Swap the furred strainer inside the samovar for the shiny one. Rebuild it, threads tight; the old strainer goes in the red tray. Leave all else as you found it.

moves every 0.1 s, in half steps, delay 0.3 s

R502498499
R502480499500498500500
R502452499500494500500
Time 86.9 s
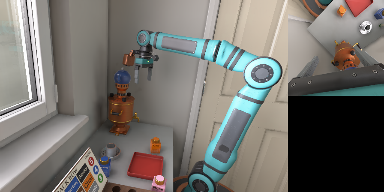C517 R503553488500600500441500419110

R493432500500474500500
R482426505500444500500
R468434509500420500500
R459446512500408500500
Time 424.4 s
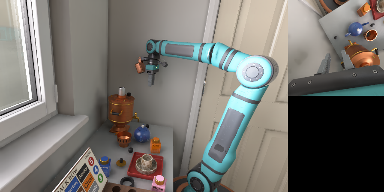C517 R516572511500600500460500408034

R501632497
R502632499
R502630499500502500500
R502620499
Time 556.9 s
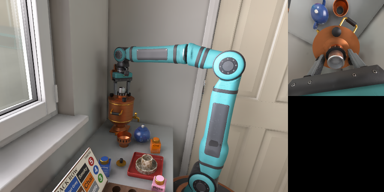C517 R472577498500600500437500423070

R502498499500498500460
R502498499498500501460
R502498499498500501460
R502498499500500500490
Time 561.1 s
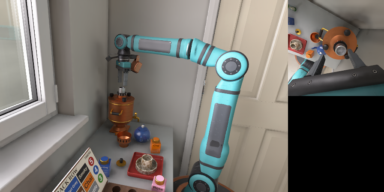C517 R474559490500600500433500574069

R513512452500402500500
R512512453500402500500
R513514456498402501500
R513514459498402500500
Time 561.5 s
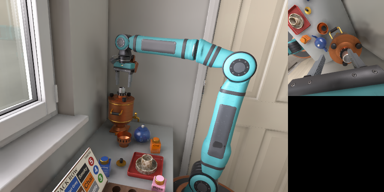C517 R476561482500600500405500531069

R513514462500402500500
R511518461500402500500
R511520463500404500500
R511524466500404500500
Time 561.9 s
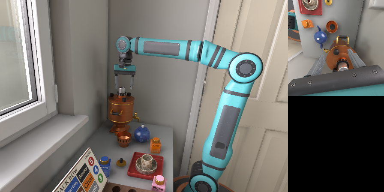C517 R478564475500600500404500472069

R509524468499402502500
R510526471499402501500
R508530472498402501500
R509532473500402500500
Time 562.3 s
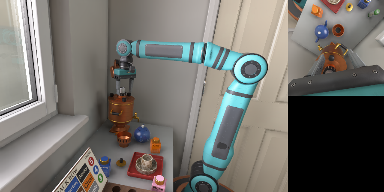C517 R479569468500600500442500419069

R509534475500402500500
R509536477500404500500
R506538479500404500500
R505540480500402500500
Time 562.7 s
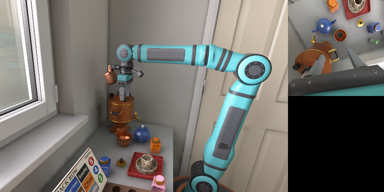C517 R480574464500600500490500400069

R506542481498402500500
R507544481498402499500
R507548483500402500500
R506552485500402500500
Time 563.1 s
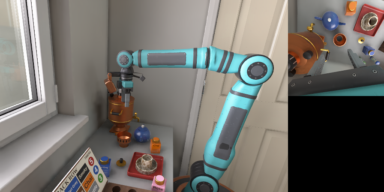C517 R481581461500600500547500412069

R506560486500402500500
R505570486500408500500
R504592487498428501500
R504612488498452501533
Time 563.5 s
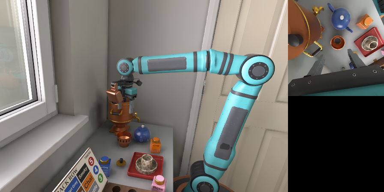C517 R482591458500600500589500454069

R504616491500476500500
R505602495
R504564497
R504530498
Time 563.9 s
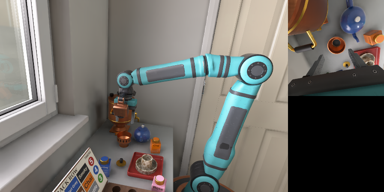C517 R482609456500600500599500487095

hold
hold
hold
hold
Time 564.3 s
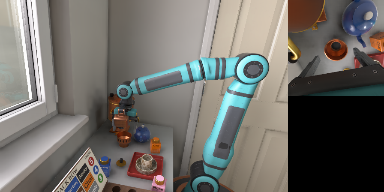C517 R483617456500600500599500488102

hold
R500518502
R500538504
R502552504
R502552502
R502542500
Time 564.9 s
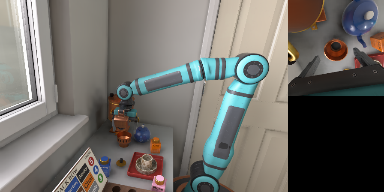C517 R482620456500600500599500487102

R502532498
R502518498
hold
R502500500
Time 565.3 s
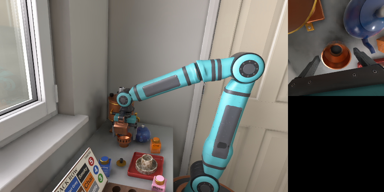C517 R483629456500600500599500487102

R502498500500500500460
R502498500500500500460
R502500500500500500460
R502500500500500500460
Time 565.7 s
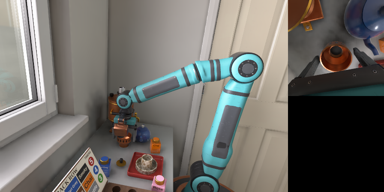C517 R483630456500600500599500487088

R502500500500500500490
R502500500500500500490
R502500500500500500490
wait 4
R502478500
R502454500
R502420500
R502394500
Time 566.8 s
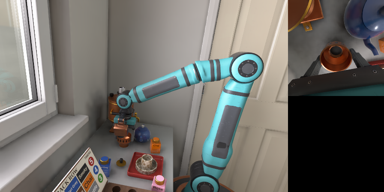C517 R483629456500600500599500487082

R500378500
R500370500
R500370500
R502368502
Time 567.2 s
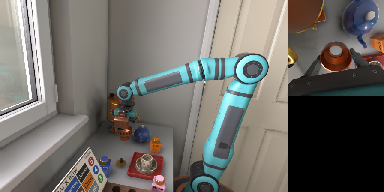C517 R483610456500600500599500487082

R502368504
R499370510500498500500
R496372519500492500500
R493374529500486500500
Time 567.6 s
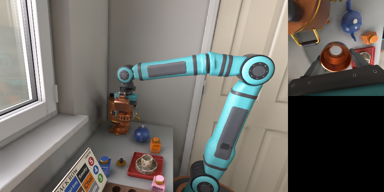C517 R483590456500600500599500488082

R491382545500480500500
R487390561500476500500
R482404579500474500500
R477414592500472500500
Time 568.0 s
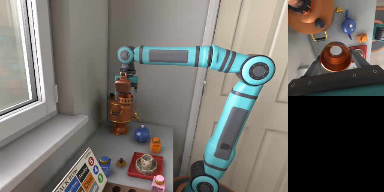C517 R481569461500600500600500495082

R475426601502472500500
R475434604502472500500
R476448606502474500500
R478466602502478500500
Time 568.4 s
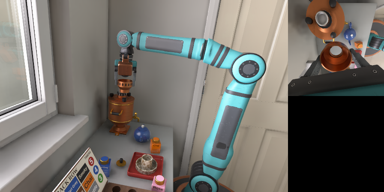C517 R477552478500600499599500513082

R481498584502482500500
R488528561502488500500
R493548533500492500500
R498552514
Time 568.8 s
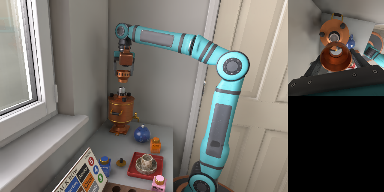C517 R473547494500600500597500525082

R501536502500498500500
hold
R502502499
hold
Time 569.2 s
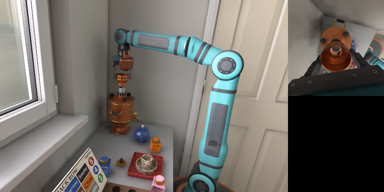C517 R472556498500600500596500529082

hold
R501498498
R501500498
R501502498
R501506498
R502508499
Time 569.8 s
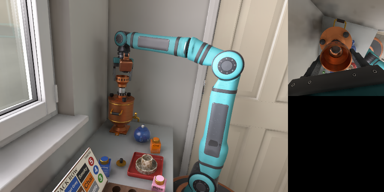C517 R472556498500600500596500529082

R502510499
R502510499
R502510499
R502510499
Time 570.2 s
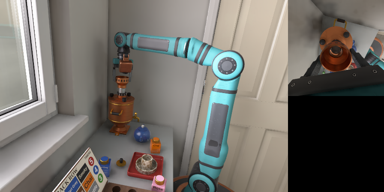C517 R472558498500600500596500529082

R502510501
R502510501
R500510500
R502510499
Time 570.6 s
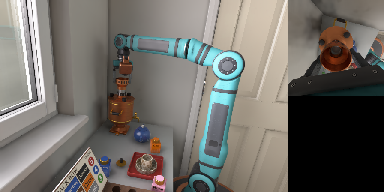C517 R472560498500600500596500529082

R502510499
R502510499
R501510498
R502510499
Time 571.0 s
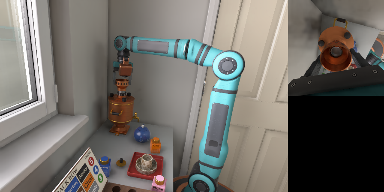C517 R472563498500600500596500529082

R502510499
R502508501
hold
hold
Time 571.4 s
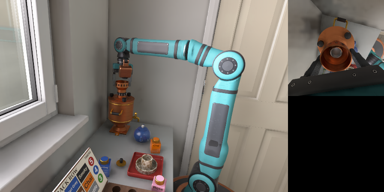C517 R472565498500600500596500529082

R501500498500500500521
hold
hold
hold
R502494499
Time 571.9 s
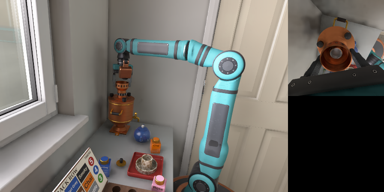C517 R472566498500600500596500529094

R502470501
R502442499
R503426490500498500500
R507428477500496500500
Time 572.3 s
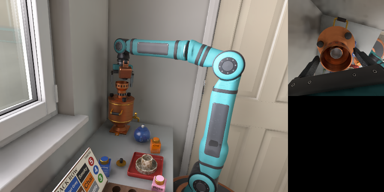C517 R472563498500600500596500529103

R508458452500494500500
R513490426500492500500
R516526404500490500500
R517548392500488500500
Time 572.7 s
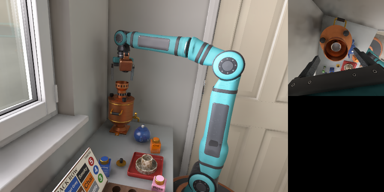C517 R472553495500600500595500531103

R518564390500486500500
R517570391499484502500
R517576393499482502500
R519578395499482502500
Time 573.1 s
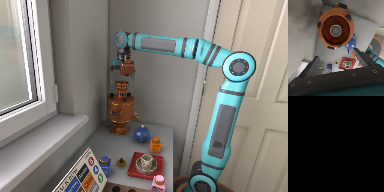C517 R475560477500600500593499537103

R517580396498482499500
R518580397498480499460
R516582397498480499460
R516582399499480502460
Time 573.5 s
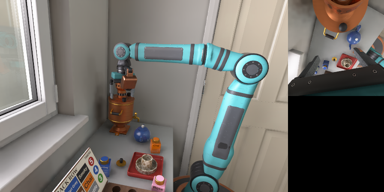C517 R478576457500600501588500548103

R517584400499482502460
R517586401497482501469
R515588401498482499500
R515590405498484499500
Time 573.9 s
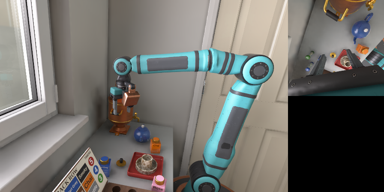C517 R480591439500600501582500558032

R513596411499486502500
R512600422499488502500
R511600441499490502500
R507590461497492500500
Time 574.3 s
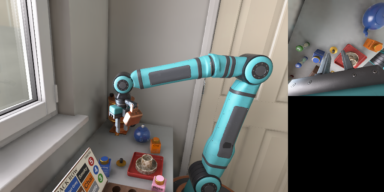C517 R482605424500600501576499565032

R503560481
hold
hold
R503498500500500500500
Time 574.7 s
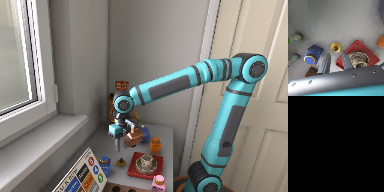C517 R483621416500600500573500568032

hold
R503500500
R503516500
R506536500
R506548500
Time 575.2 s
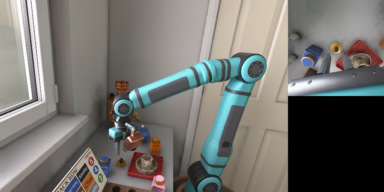C517 R483622416500600500573500569032

R503550500
R503540500
R501530499
R503516500
